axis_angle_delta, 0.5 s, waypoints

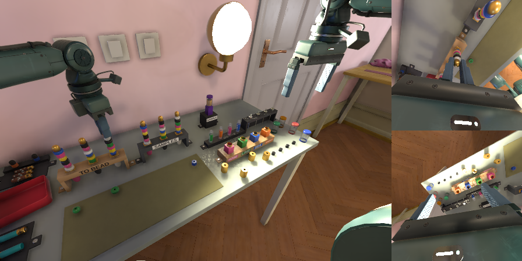R 439 -445 1032, 0 0 -100, 0 100 0, 110. L 562 116 920, 1 0 -100, -87 -50 0, 15. Base. Camera 113 -26 1209, 77 -24 -59, -30 -96 0

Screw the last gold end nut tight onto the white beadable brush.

left position: 0.1 0.0 -0.1; rotation: 0.00 0.00 -1.00 47.1; gripper: 0.0
base: 0.0 0.0 0.0
